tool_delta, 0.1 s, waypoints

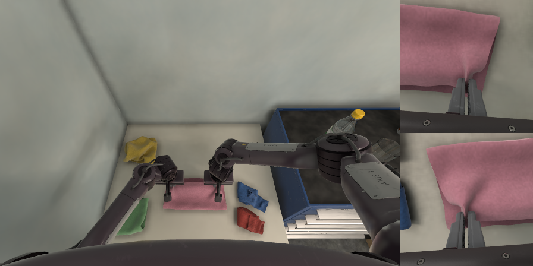R 72 793 289, 0 100 9, -100 0 1, 4. L -118 792 291, 0 100 9, -100 0 1, 4. Base. Head 0 54. Camera 1642, 0 82 58, 100 0 0

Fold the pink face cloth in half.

R489499512500500500499 L487499512500500500496 B500500500 E502499
